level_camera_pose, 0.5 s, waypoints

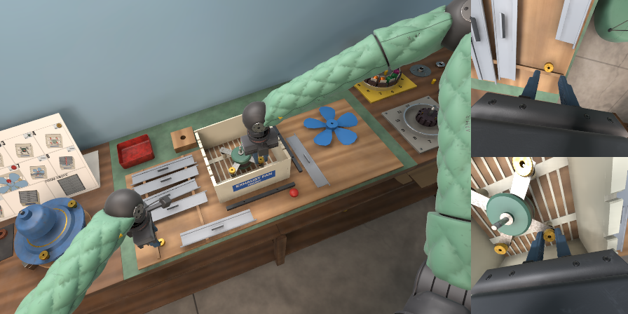R -5 801 558, 0 100 0, 97 0 26, 22. L -336 797 297, 0 100 1, 34 0 -94, 37. Base. Camera 879, -9 81 58, 99 11 0
R499700390500600500597500526022 L416699324500600501534500406037 B500500500

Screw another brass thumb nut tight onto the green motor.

R498700390500600501566500425000
